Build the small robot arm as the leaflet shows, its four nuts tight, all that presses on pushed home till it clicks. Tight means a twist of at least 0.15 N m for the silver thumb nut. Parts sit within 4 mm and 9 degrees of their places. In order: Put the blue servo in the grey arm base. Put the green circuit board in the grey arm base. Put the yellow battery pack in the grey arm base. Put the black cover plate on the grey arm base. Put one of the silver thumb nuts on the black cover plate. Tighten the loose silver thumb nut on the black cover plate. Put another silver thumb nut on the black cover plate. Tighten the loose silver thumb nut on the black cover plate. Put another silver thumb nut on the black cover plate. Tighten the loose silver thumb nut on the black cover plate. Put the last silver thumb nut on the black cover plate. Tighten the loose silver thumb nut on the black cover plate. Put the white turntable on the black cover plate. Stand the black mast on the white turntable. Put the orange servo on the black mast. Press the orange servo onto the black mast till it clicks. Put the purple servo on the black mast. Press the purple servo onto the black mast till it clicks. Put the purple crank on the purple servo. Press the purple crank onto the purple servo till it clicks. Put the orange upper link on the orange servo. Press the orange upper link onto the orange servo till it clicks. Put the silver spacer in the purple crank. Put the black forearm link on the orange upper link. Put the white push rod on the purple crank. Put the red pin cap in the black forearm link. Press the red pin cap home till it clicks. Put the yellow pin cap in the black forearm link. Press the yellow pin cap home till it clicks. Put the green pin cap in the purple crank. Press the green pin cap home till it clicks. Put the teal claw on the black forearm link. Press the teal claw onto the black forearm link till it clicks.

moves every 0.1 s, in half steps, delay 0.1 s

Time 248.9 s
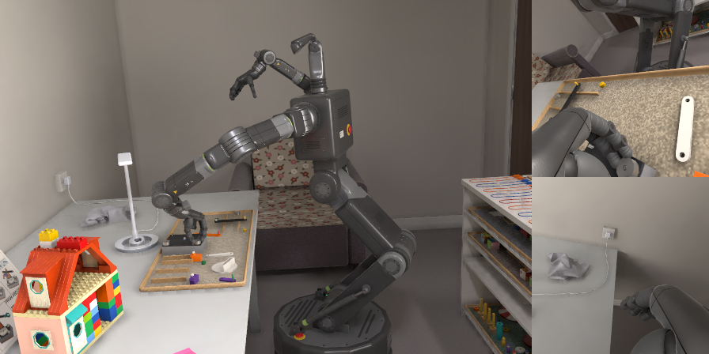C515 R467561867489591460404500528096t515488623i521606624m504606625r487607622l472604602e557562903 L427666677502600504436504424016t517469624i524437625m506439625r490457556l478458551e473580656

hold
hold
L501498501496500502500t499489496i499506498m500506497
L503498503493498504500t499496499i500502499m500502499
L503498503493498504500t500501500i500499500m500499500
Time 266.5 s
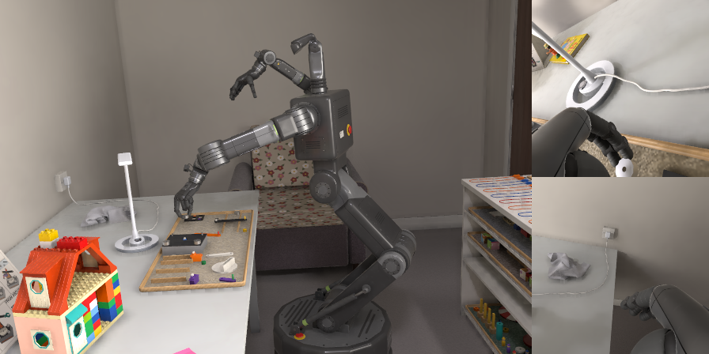C515 R467561867489591460404500528096t515488623i521606624m504606625r487607622l472604602e557562903 L404667758500600500573500568017t515470624i524439625m506438625r490458556l478459551e446597703

L511466436506482500500
L505470411508484500500
L499476397508488497500e530472410
L495476393507492496500e535468411
L490474394506494497500e539472418
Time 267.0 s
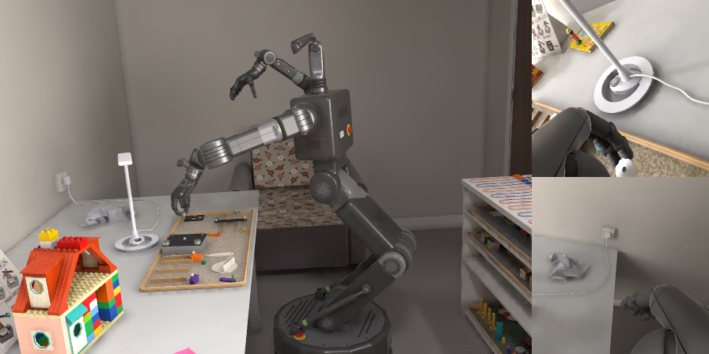C515 R467561867489591460404500528096t515488623i521606624m504606625r487607622l472604602e557562903 L405659739500600506564495577017t515470624i524439625m506438625r490457556l478459551e451592687

L489472396503496497500e543472423
L489474396
L493480394496496499500
L495488398494492500500
L498506412490488502500
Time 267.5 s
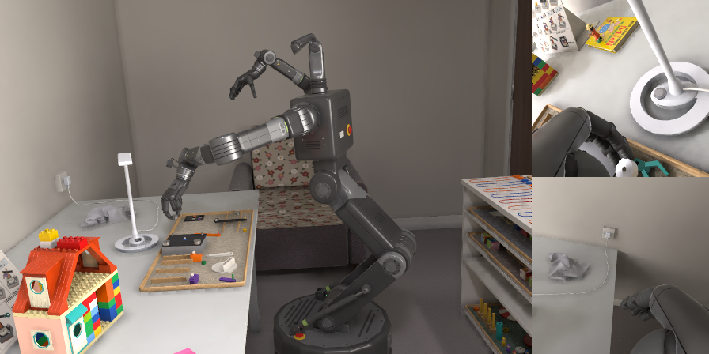C515 R467561867489591460404500528096t515488623i521606624m504606625r487607622l472604602e557562903 L402654712502600507561494579017t515470624i524439625m506438625r490457556l478459551e461585668

L501524432489486503500
L503534462490490504500
L501532484494494503500
L500520500t502489497
hold
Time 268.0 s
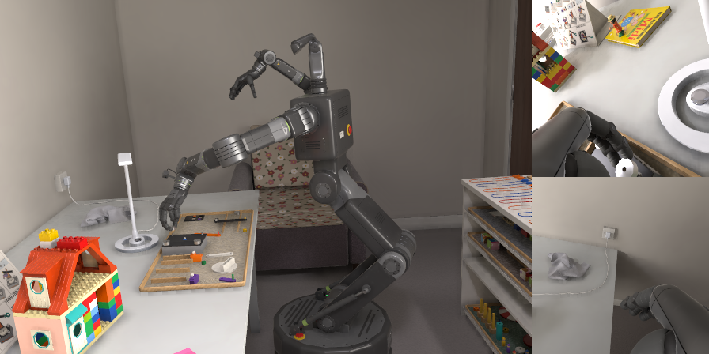C515 R467561867489591460404500528096t515488623i521606624m504606625r487607622l472604602e557562903 L401660699499600500554500584017t515470624i524439625m506438625r490457556l478459551e465586664

hold
hold
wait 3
L503496503
hold
L501498501
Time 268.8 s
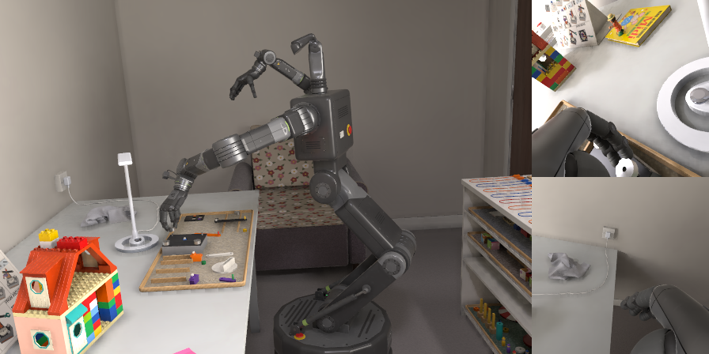C515 R467561867489591460404500528096t515488623i521606624m504606625r487607622l472604602e557562903 L401660700499600500554500584017t516470624i524439625m506438625r490457556l478459551e465586665

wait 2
L501502499
L501508499
L501510499
L500510500
hold
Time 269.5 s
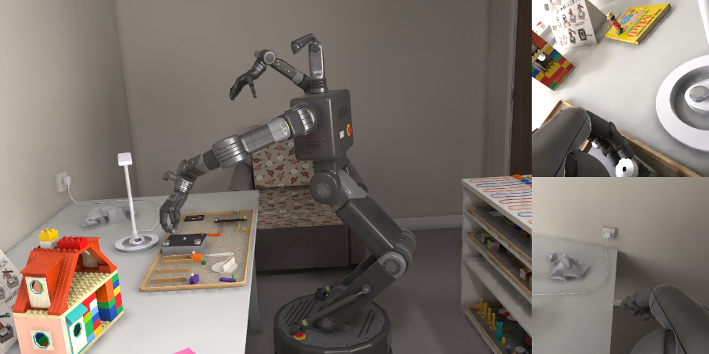C515 R467561867489591460404500528096t515488623i521606624m504606625r487607622l472604602e557562903 L401662700499600500554500584017t516470624i524439625m506438625r490457556l478459551e464587665

L501502499499500499500
L501498499
hold
hold
hold
L503498500501500501500
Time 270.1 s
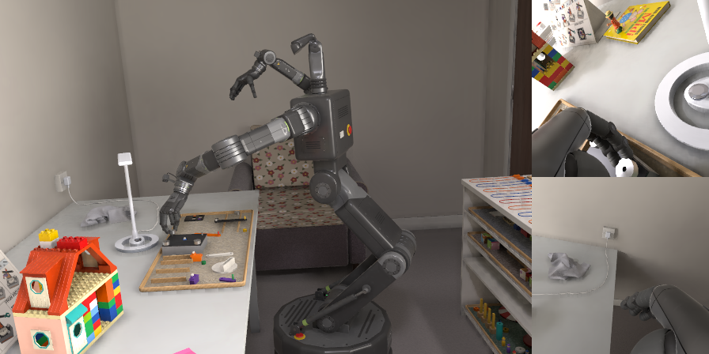C515 R467561867489591460404500528096t515488623i521606624m504606625r487607622l472604602e557562903 L401663699500600500554500584017t516470624i524439625m506438625r490457556l478459551e464587665

L503500500
hold
L500502500
L500502500
hold
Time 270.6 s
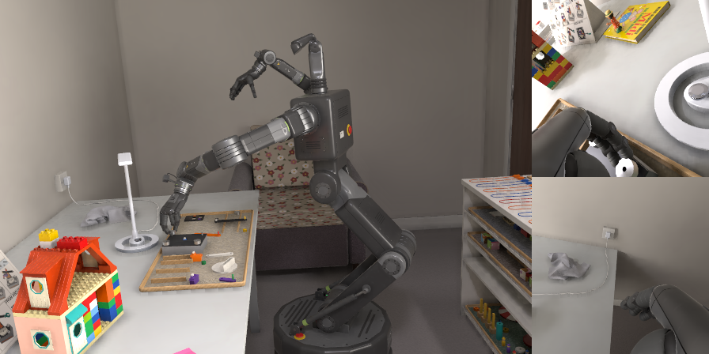C515 R467561867489591460404500528096t515488623i521606624m504606625r487607622l472604602e557562903 L401664700500600500554500584017t516470624i524439625m506438625r490457556l478459551e464588665

L503500500
L503502500
L503504500
L500504500
L500502500
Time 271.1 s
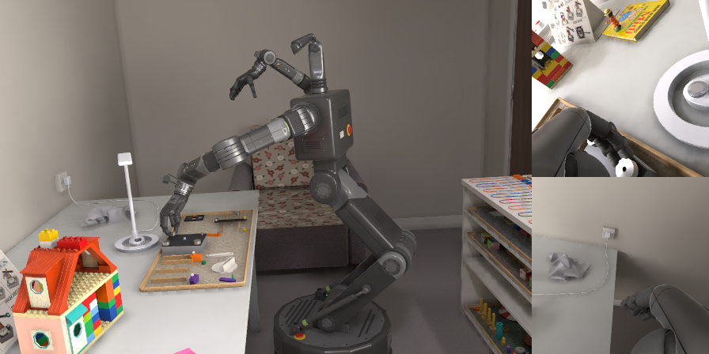C515 R467561867489591460404500528096t515488623i521606624m504606625r487607622l472604602e557562903 L401665699500600500554500584017t516470624i524439625m506438625r490457556l478459551e464588665

L500502500
hold
hold
hold
L501498499500534500500t501488497m500505499e516484480
L501498499500570500500t501487496
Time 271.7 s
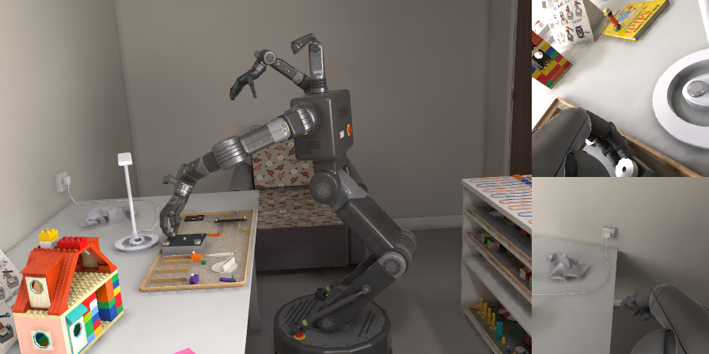C515 R467561867489591460404500528096t515488623i521606624m504606625r487607622l472604602e557562903 L401665700500600500554500584017t516471624i524439625m506438625r490457556l478459551e464588666

L503498500500588500500
L503500500500590500500
L501500501500590500500i498507498
L501498501501588501500
L503498500501584501500
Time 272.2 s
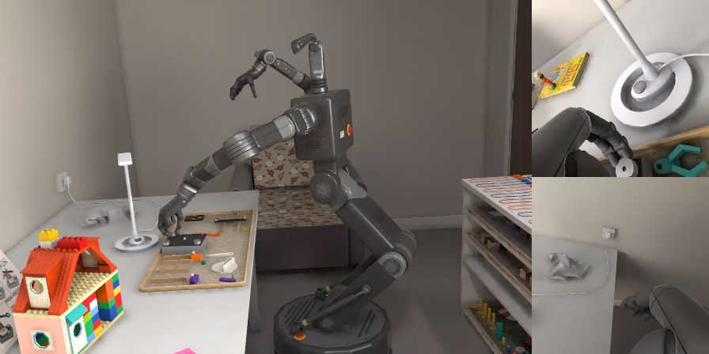C515 R467561867489591460404500528096t515488623i521606624m504606625r487607622l472604602e557562903 L401665700500600500597500522017t516470624i524438625m506438625r490457556l478459551e474583655

L503500500500580500500
L503500500500570500500
L500498500501558501500
L500498500501550501500
L501498499500548500500
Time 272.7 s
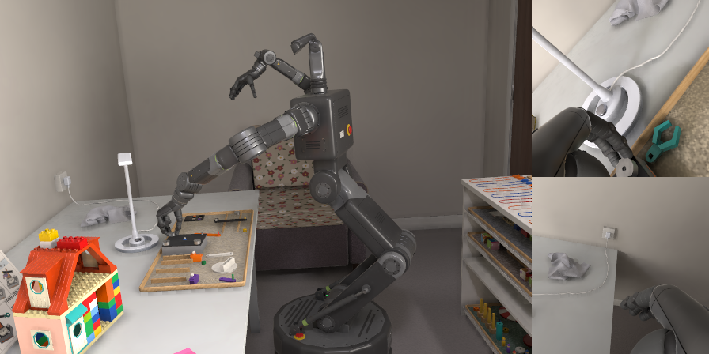C515 R467561867489591460404500528096t515488623i521606624m504606625r487607622l472604602e557562903 L401666700500600500594500466017t516470624i524438626m506438626r490457556l478459551e480580651

L501498499500548500500
L500500500500548500500
L500500500500548500500t499488497i499508498m500506498
L500498500500554500500
L500498500500566500500
